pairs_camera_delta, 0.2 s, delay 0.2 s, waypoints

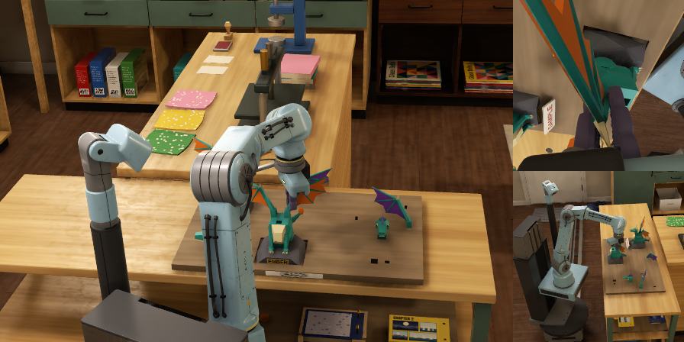R 79 69 1860, 5 88 47, 27 45 -85, 10. Base. Camera 1073, -4 -88 -47

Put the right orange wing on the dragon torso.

position x=+0 y=+3 z=+2 rotation rx=+0.3 ry=-0.4 rz=+0.5 grip=+15 | base forward=+0 left=+0 turn_left=+0.0
